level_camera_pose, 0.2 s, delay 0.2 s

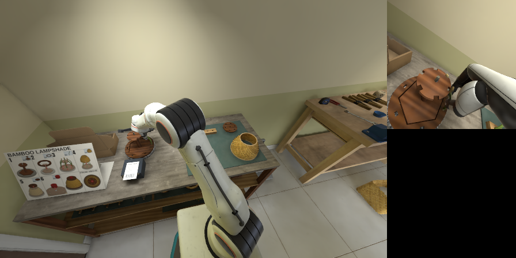R -341 693 619, -9 100 4, -23 -6 97, 1, tips 20 51 176, 23 83 178, 9 64 89, -14 61 80, -31 59 74. Base. Camera 822, 0 71 71, 100 0 0
R415673405491600504477494597001t500500500i500500500m500500500r500500500l500500500 B500500500

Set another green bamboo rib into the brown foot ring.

R415673405491600504477494597005t501497500i499502500m500499509r500496507l500498505
